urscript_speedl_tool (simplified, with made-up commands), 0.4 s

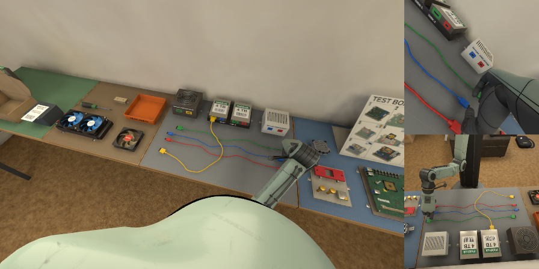R 401 722 385, 20 98 -6, 27 0 96, 18, tips 22 31 129, 23 82 130, 8 52 89, -13 49 80. Base. Head 23 54. Camera 743, 0 81 59, 100 0 0

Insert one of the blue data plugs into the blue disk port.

speedl(in_tool([0.033, 0.001, 0.008, 0.00, 0.00, 0.00]), a=5)
rq_move(226)
set_thumb([-0.002, 0.005, 0.002])
set_index([0.000, -0.004, 0.000])
set_middle([0.000, -0.001, 0.003])
set_ring([0.000, -0.002, 0.000])
set_base([0.000, 0.000, 0.000])
set_head([0.00, 0.00])
